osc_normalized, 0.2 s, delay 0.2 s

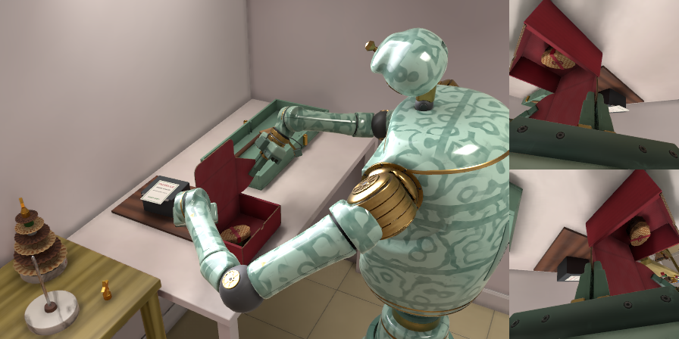R 581 -146 149, 42 52 -74, -78 63 0, 2. L 584 141 149, 40 -53 -75, 80 60 0, 2. Base. Camera -167 1039 1048, 45 -72 -54, -86 -51 -4

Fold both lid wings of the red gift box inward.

[-0.027, 0.034, -0.005, 0.006, 0.007, -0.230, 0.94, -0.029, -0.035, 0.000, -0.001, -0.003, 0.219, 0.94, 0.000, 0.000, 0.000]
